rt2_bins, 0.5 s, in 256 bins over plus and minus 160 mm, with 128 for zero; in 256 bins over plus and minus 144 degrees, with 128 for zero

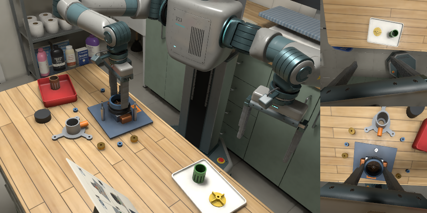R 546 -8 84, 0 0 -100, -30 -95 0, 71. L 500 519 167, 0 -1 -100, 0 -100 1, 128. Camera 1188 658 777, -63 -47 -62, -63 78 5

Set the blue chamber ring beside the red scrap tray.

0 112 63 157 128 128 128 133 128 128 128 128 128 128 0
